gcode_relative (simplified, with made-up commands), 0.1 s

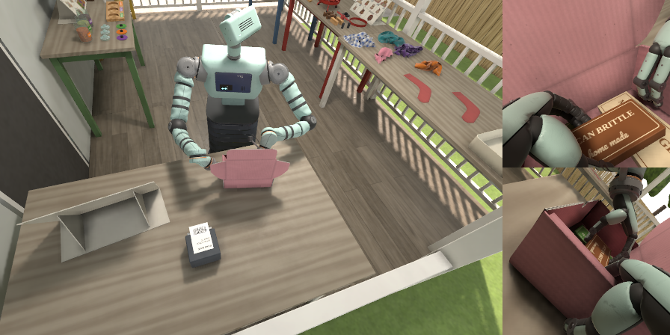R 533 -37 824, 0 9 -100, -4 100 9, 36, tips 13 21 105, 18 69 105, 4 69 105. L 512 94 833, 3 -45 -89, -100 -6 0, 51, tips 13 -8 105, 17 -71 105, 5 -72 104. Base. Camera 1258 4 1839, -61 8 -79, 3 100 7

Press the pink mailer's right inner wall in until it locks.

T1 G91 G1 X0.0 Y-0.1 Z0.5 A1.8 B0.3 C0.1 S32.1
T1 M100 (thumb) 0.0 1.2 0.0
T2 G91 G1 X0.0 Y0.0 Z0.0 A0.0 B0.0 C0.0 S36.0
